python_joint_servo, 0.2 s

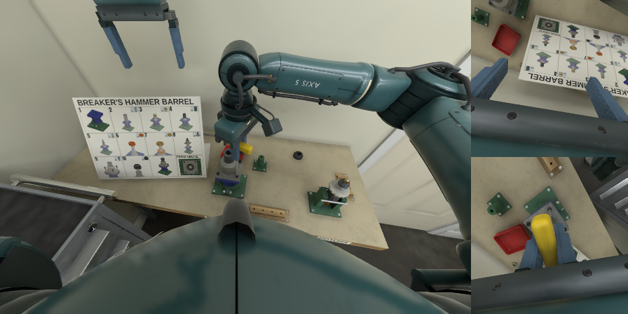R joints 90 17 -83 104 -88 97 -150, 386 -5 230, 0 -1 -100, -84 54 0, 17. L joints 130 30 -113 77 -57 97 -138, 499 184 407, 0 0 -100, 0 100 0, 110. Torso joints 400. Base. Head 0 50. Camera 106 0 544, 64 0 -77, 0 -100 0
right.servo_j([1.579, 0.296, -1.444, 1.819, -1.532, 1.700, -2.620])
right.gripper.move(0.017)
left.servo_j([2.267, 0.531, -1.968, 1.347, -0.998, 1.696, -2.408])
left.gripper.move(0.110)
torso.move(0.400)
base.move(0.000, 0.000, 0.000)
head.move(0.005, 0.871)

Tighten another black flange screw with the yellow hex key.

right.servo_j([1.571, 0.294, -1.454, 1.818, -1.542, 1.690, -2.419])
right.gripper.move(0.000)
head.move(0.004, 0.869)
